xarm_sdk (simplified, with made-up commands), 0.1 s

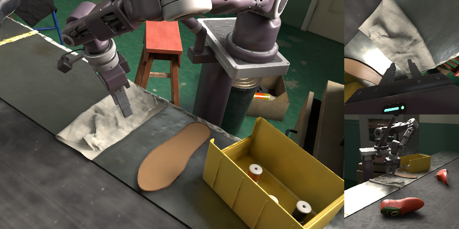R 100 -310 839, -9 31 -95, -97 -24 2, 41. Camera 756 -446 1380, -71 29 -64, 29 95 11
arm.set_servo_cartesian([100.3, -310.2, 838.8, 179.1, 18.9, -76.6])
arm.set_gripper_position(313)

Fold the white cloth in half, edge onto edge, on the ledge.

arm.set_servo_cartesian([146.9, -347.8, 841.8, 179.8, 17.3, -89.2])
